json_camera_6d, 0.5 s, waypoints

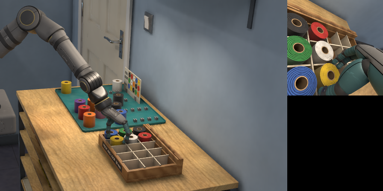R -93 148 1690, -7 93 35, 91 20 -37, 52, tips 12 6 105, 18 71 106, 3 71 106. Base. Camera 803, 7 -93 -35
{"arm": {"position": [-0.093, 0.148, 1.690], "rotation": [0.417, -0.295, 0.860, 0.907, 0.203, -0.370], "gripper": 0.052, "thumb": [0.012, 0.006, 0.105], "index": [0.018, 0.071, 0.106], "middle": [0.003, 0.071, 0.106]}, "base": [0.000, 0.000, 0.000]}

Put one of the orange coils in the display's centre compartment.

{"arm": {"position": [-0.119, 0.082, 1.762], "rotation": [0.408, -0.292, 0.865, 0.910, 0.206, -0.359], "gripper": 0.059, "thumb": [0.012, 0.003, 0.105], "index": [0.018, 0.075, 0.106], "middle": [0.003, 0.075, 0.106]}, "base": [0.000, 0.000, 0.000]}
